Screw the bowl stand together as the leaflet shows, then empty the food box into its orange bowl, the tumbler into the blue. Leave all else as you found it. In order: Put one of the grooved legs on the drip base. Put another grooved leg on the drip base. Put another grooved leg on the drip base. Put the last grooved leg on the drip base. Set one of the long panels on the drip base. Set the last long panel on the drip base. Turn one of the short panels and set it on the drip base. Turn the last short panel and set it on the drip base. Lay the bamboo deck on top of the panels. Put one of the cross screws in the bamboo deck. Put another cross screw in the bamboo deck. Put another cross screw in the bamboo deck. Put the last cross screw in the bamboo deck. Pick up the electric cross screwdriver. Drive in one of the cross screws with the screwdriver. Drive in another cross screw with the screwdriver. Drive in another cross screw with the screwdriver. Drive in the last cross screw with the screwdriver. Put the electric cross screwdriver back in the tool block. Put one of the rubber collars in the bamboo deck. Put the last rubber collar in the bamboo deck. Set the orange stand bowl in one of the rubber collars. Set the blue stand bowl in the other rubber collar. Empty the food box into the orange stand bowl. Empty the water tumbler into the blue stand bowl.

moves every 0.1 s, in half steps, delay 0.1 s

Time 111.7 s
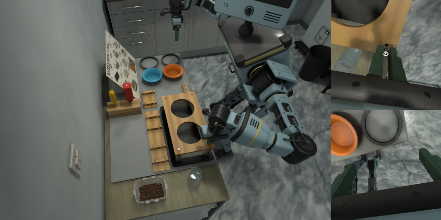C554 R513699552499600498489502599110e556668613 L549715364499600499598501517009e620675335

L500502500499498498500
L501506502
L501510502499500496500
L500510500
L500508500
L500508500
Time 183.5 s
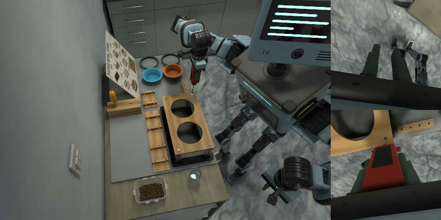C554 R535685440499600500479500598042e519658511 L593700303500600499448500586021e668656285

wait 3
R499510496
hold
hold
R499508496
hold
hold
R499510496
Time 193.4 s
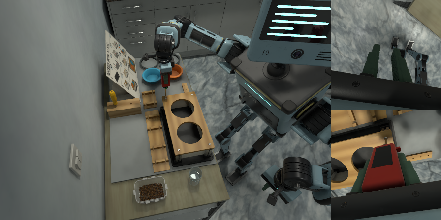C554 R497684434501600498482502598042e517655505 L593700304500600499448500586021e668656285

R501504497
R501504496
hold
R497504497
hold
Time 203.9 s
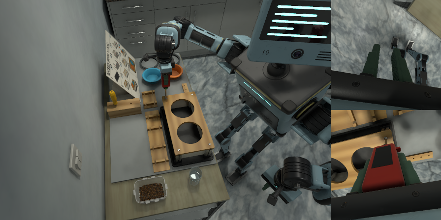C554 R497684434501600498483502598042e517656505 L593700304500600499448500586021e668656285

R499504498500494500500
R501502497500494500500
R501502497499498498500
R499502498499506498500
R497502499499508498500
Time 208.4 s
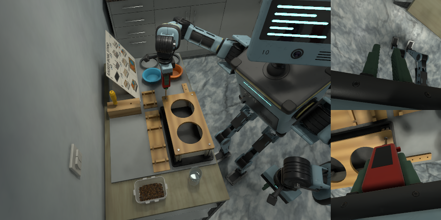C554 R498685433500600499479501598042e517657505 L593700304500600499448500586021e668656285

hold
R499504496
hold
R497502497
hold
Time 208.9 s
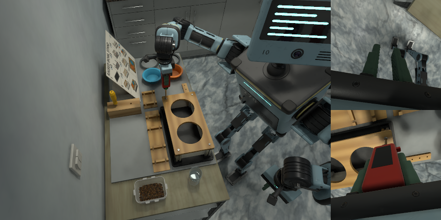C554 R497685433501600500479501598042e516657504 L593700304500600499448500586021e668656285

R497502497
hold
hold
R497504497497504499500
R497506497497506499500
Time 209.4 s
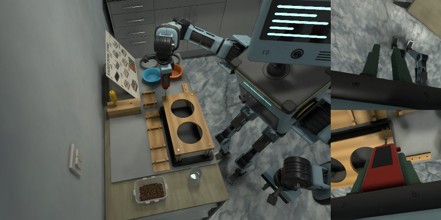C554 R497685433502600500479501598042e516657504 L593700304500600499448500586021e668656285

R499508496
R499510496496504501500
hold
hold
hold
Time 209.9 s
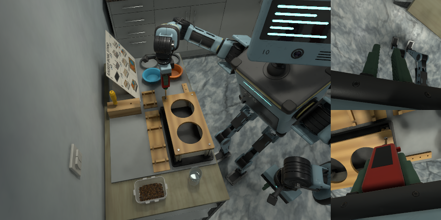C554 R497685433502600499480501598042e516657503 L593700304500600499448500586021e668656285

hold
hold
hold
hold
R499512496
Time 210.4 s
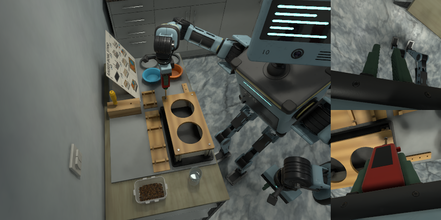C554 R497685433502600499479501598042e516657503 L593700304500600499448500586021e668656285

hold
R497510497
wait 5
R499512496
hold
R497510497
hold
hold
hold
hold
R499512496
hold
R497510497
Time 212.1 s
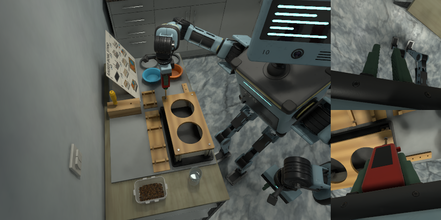C554 R497685433501600500480501598042e516657503 L593700304500600499448500586021e668656285

hold
hold
hold
hold
R499512496
hold
hold
R497510497
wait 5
R499512496
hold
hold
hold
R497506497497496499500
R497502497497492499500
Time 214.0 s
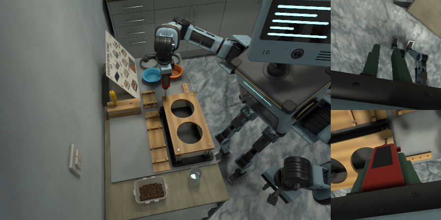C554 R497685433501600500481501598042e516657503 L593700304500600499448500586021e668656285

R499498496496490501500
R499492498496490501500e503492503
R499486498e505484502
R499480498e508478506
Re504486501
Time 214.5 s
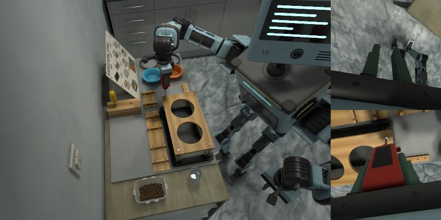C554 R497683433502600498474502596042e517654504 L593699304500600499448500586021e668656285

hold
hold
hold
R497478499
R489458500
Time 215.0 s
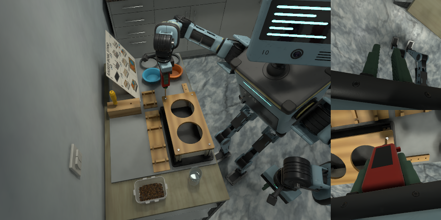C554 R497682433501600498474502596042e517654504 L593700304500600499448500586021e668656285

R460460501500502500500e500478481
R429478502500504500500e501476478
R408502503498504501500e495488474
R399520504499504503500e489502468
R399528504501506502500e486508460
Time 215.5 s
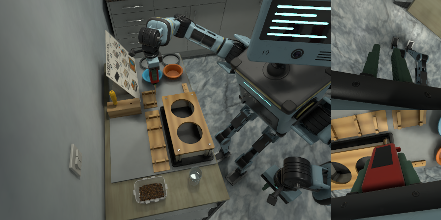C554 R480677433502600497476503597042e516650498 L593699304500600499448500586021e668656285

R399528504501506502500e484508450
R397526503501504502500e487508441
R399530504499504503500
R411542502499504503500
R431554503501504502500
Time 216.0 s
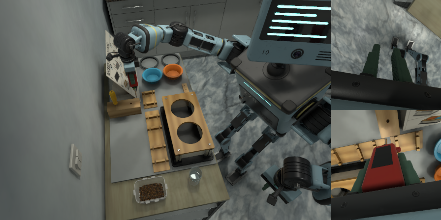C554 R451686435501600496481504598042e511653480 L593700304500600499448501586021e668656285

R458554502
R483542500
R496522499
R500506500
hold
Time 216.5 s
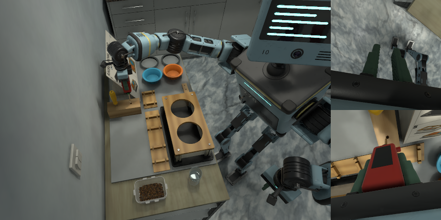C554 R446695435500600497482503598042e510657476 L593700304500600499448500586021e668656285

hold
R499504504
R499510509
R498514507
R499516503
R500522500
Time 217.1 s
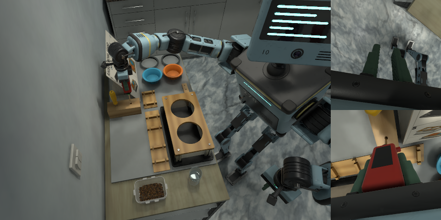C554 R445697436500600497482503598042e510658478 L593700304500600499448500586021e668656285

R500530500
R500540500
R500544500
R500542500
R500536500
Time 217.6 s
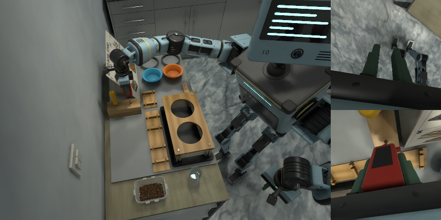C554 R445707436500600497482503598042e509663480 L593700304500600499448500586021e668656285

R502526499
R500516500
R500506500
hold
hold
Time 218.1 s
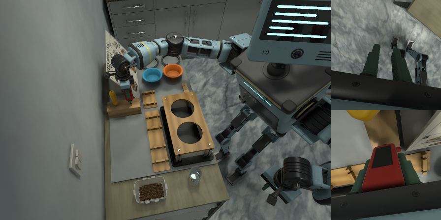C554 R445714436500600497482503598042e509666481 L593700304500600499448500586021e668656285

hold
hold
R500500500500500500520
hold
hold
hold
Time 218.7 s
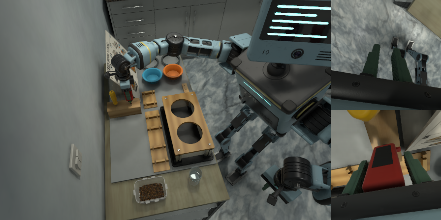C554 R445713436500600497482503598062e509666481 L593700304500600499448500586021e668656285

R504498501
R518486504
R535470509
R553452517501502502500
R566446530e519470572
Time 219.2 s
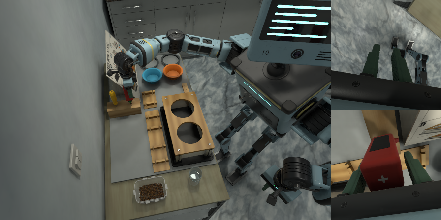C554 R452708438499600497482502598062e511663490 L593700304500600499448500586021e668656285

R557466558500506500500
R538496588499512498500
R519516606499516498500
R508526607499516498510
R507530608501516497500
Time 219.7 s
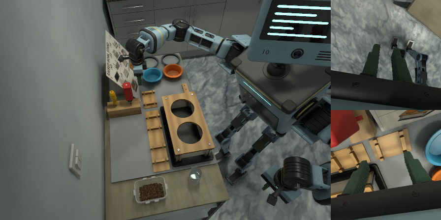C554 R461705457499600497491503600062e517663509 L593700304500600499448500586021e668656285

R507530608501516497500
R506530606500516500500
R507530608500518500500
R506528606500516500500
R506530606500516500500
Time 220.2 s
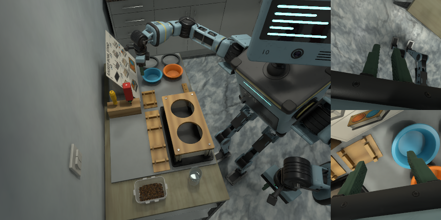C554 R463714489499600497508503600072e530671529 L593700304500600499448500586021e668656285

R504530607502516499500
R504528607502516499500
R506530606500516500500
R507530608500516500500
R507530608500516500500
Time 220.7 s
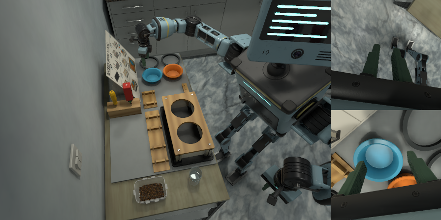C554 R464722515499600497521503598072e538674537 L593700304500600499448500586021e668656285

R505530604500516500500
R504538596500516500500
R504546582502512499500
R502548552502508499500
R499542522
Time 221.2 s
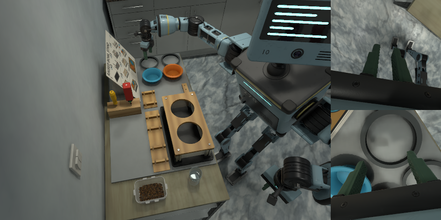C554 R465732540499600497534503594072e544677541 L593700304500600499448500586021e668656285

R499524504
hold
hold
hold
hold
hold
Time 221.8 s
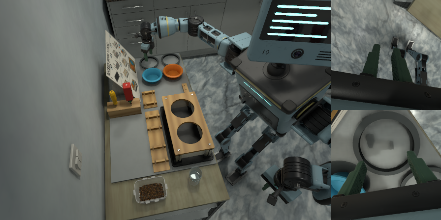C554 R465737541499600498535502594072e543677541 L593700304500600499448500586021e668656285

R498518501
R497536503
R497548503
R499550503499498503500
R500546500499496503500
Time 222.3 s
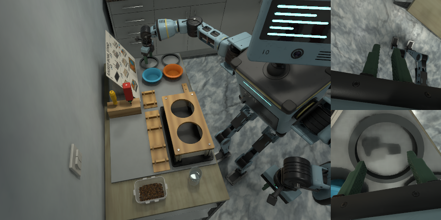C554 R465744542499600498535502594072e542678541 L593700304500600499448500586021e668656285

R500536500500498500538
R499522498
R498508501500504500500
R500500500
hold
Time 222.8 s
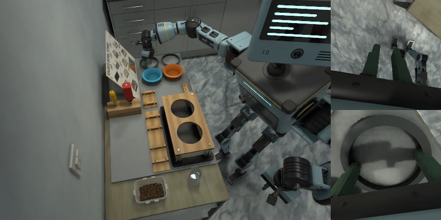C554 R465751542498600498535503594098e541678540 L593700304500600499448500586021e668656285

hold
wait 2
R500496500
R501476502
R502452499
R507428485
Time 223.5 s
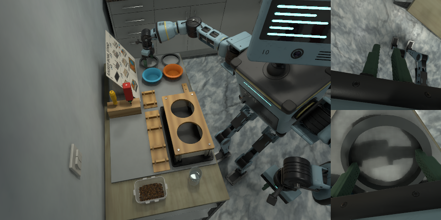C554 R465748542498600497535503594099e542678540 L593700304500600499448500586021e668656285

R513416466
R523426441
R533448418
R536466404
R538476397
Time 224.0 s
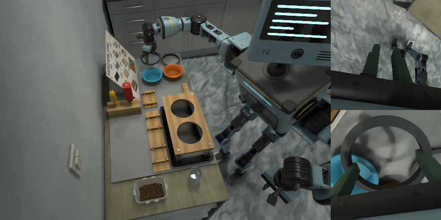C554 R471730527498600498535503594099e547677544 L593700304500600499448500586021e668656285

R539482395500500500500
R541482394
R541482394499498498500
R539482395
R537482396499500498500
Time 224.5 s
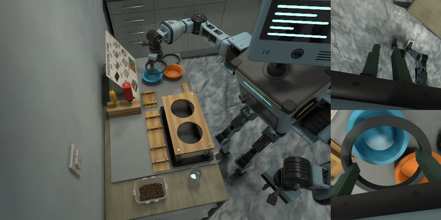C554 R481724499499600498534502594099e547676544 L593700304500600499448500586021e668656285

R538480397
R540480397
R539480395e456488465 Le501500502
R538480397
R538478397
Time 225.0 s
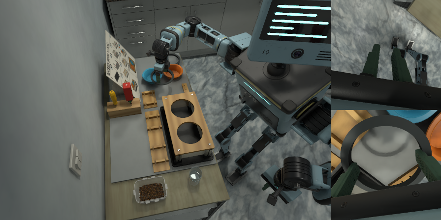C554 R493718468499600498535502594099e535673534 L593700304500600499448500586021e668656285

R540482397
R538480397500498500500
R538480397e447476430
R540480397e448472421
R540480397e453474417
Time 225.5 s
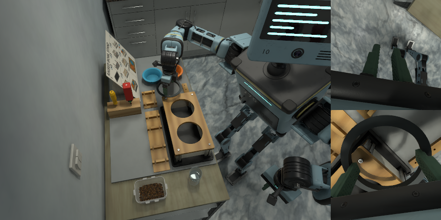C554 R502713443499600499534501594099e523670521 L593699304500600499448501586021e668656285

R538482397e458478411
R538478397e464478405
R538480397e470478403
R540480397e476478398
R538480397e485474397
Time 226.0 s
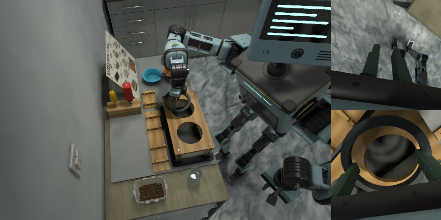C554 R514707413500600499534501594099e511662490 L593700304500600499448501586021e668656285

R540480397
R538480397
R538490397
R537500400
R527536427e508508427
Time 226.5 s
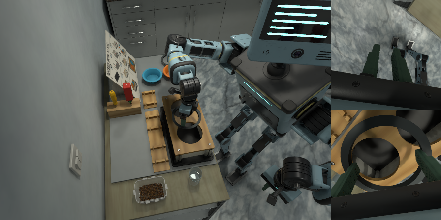C554 R524704388500600499534501594099e510658467 L593700304500600499448501586021e668656285

R516568454499500498500e502526459
R507572478
R501552496
R501528502
hold
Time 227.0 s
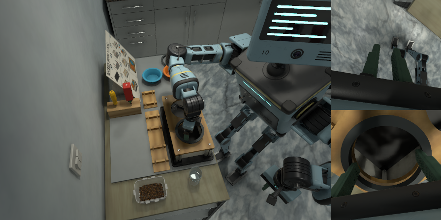C554 R527718379501600499534500594099e511663455 L593700304500600499449500586021e668656285

R500500500
hold
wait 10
R502502499
R503508501498498501500
R504512501
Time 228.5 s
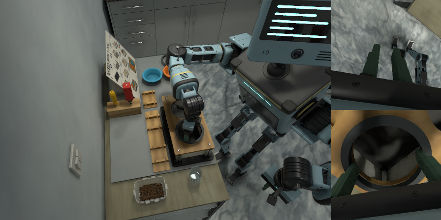C554 R527718379501600499534501594099e511664455 L593700304500600499448500586021e668656285

R503512501
R500510500
R500510500
R500510500
R500510500
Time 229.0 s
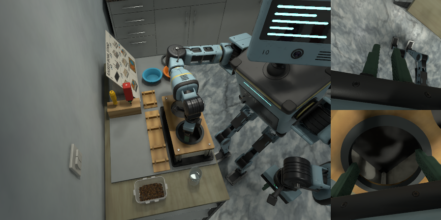C554 R527722379501600498533501594099e510666456 L593700304500600499448500586021e668656285

R500510500
hold
hold
hold
hold
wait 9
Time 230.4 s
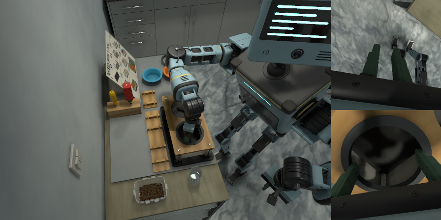C554 R527723379500600498533502594099e510667456 L593700304500600499448500586021e668656285

hold
hold
hold
hold
hold
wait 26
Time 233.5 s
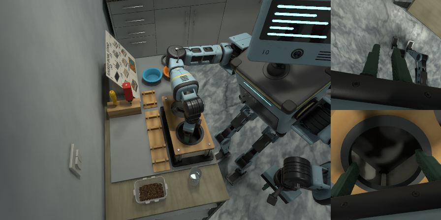C554 R527723379500600498533502594099e510667456 L593700304500600499448500586021e668656285

R500502500501500497490
R500502500501500497490
R500500500500500500488
hold
hold
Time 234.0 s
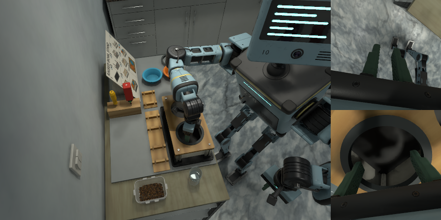C554 R527723379501600498533501594080e510667456 L593700304500600499448500586021e668656285

hold
R498494501
R500474500
R499452509
R496438531
R494442560499500503500
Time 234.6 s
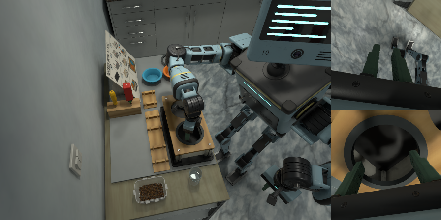C554 R527718380501600498533501594080e510664457 L593700303500600499448500586021e668656285

R488470587e492482586
R486498603500500500492e494498604
R484512610e499510611
R486514609
R486512609
